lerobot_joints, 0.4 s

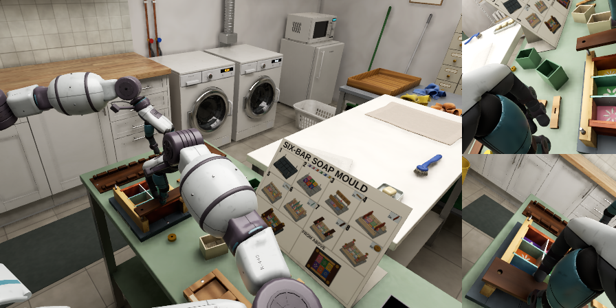R joints 128 53 -73 120 104 -68 -7, 619 -72 124, 0 0 -100, 26 97 0, 6, tips 21 40 154, 24 77 155, 9 56 78. L joints 141 44 -92 91 115 -63 -25, 805 105 134, 0 0 -100, -34 94 0, 13, tips 21 -41 153, 34 -74 154, 9 -74 155. Torso joints 256. Base. Camera 116 -646 728, 72 46 -52, 56 -83 4
{"right_j1.pos": 128.1, "right_j2.pos": 52.8, "right_j3.pos": -73.2, "right_j4.pos": 120.0, "right_j5.pos": 103.6, "right_j6.pos": -67.9, "right_j7.pos": -6.9, "right_grip.pos": 5, "right_thumb_x.pos": 20.6, "right_thumb_y.pos": 40.4, "right_thumb_z.pos": 153.5, "right_index_x.pos": 23.8, "right_index_y.pos": 77.1, "right_index_z.pos": 154.9, "right_middle_x.pos": 8.7, "right_middle_y.pos": 56.3, "right_middle_z.pos": 78.3, "left_j1.pos": 140.6, "left_j2.pos": 44.1, "left_j3.pos": -92.1, "left_j4.pos": 91.0, "left_j5.pos": 114.7, "left_j6.pos": -63.2, "left_j7.pos": -25.4, "left_grip.pos": 11, "left_thumb_x.pos": 21.3, "left_thumb_y.pos": -41.0, "left_thumb_z.pos": 153.2, "left_index_x.pos": 33.7, "left_index_y.pos": -74.2, "left_index_z.pos": 154.4, "left_middle_x.pos": 8.6, "left_middle_y.pos": -74.4, "left_middle_z.pos": 154.8, "t1.pos": 256.1, "forward.pos": 0.0, "left.pos": 0.0, "turn_left.pos": 0.0}

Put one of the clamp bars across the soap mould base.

{"right_j1.pos": 126.9, "right_j2.pos": 53.1, "right_j3.pos": -73.4, "right_j4.pos": 119.5, "right_j5.pos": 104.2, "right_j6.pos": -67.4, "right_j7.pos": -6.0, "right_grip.pos": 0, "right_thumb_x.pos": 22.3, "right_thumb_y.pos": 53.2, "right_thumb_z.pos": 150.0, "right_index_x.pos": 25.6, "right_index_y.pos": 65.7, "right_index_z.pos": 151.3, "right_middle_x.pos": 8.6, "right_middle_y.pos": 55.6, "right_middle_z.pos": 78.9, "left_j1.pos": 140.7, "left_j2.pos": 44.1, "left_j3.pos": -92.1, "left_j4.pos": 91.1, "left_j5.pos": 114.7, "left_j6.pos": -63.2, "left_j7.pos": -25.4, "left_grip.pos": 11, "left_thumb_x.pos": 21.3, "left_thumb_y.pos": -40.4, "left_thumb_z.pos": 153.2, "left_index_x.pos": 33.7, "left_index_y.pos": -74.3, "left_index_z.pos": 154.3, "left_middle_x.pos": 8.6, "left_middle_y.pos": -74.3, "left_middle_z.pos": 154.8, "t1.pos": 256.2, "forward.pos": 0.0, "left.pos": 0.0, "turn_left.pos": 0.0}
